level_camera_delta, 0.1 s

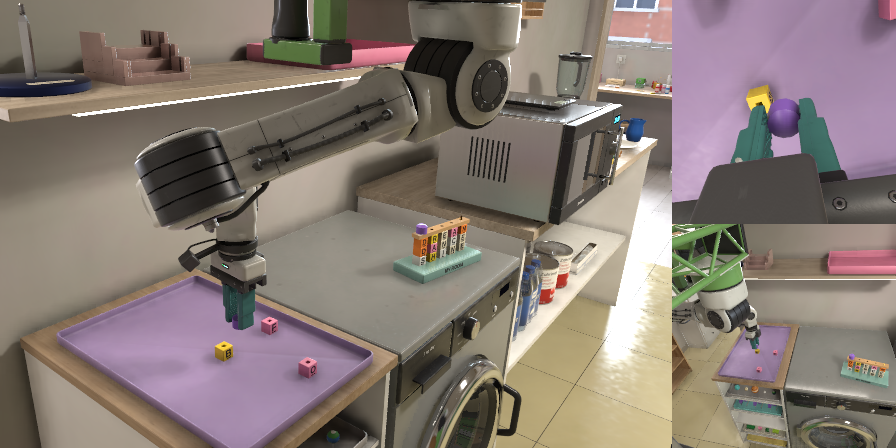R -155 531 924, 0 100 0, 73 0 -69, 25. Base. Camera 624, 1 35 94, 100 -3 0

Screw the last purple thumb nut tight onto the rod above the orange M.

R527495528500481500490 B500500500
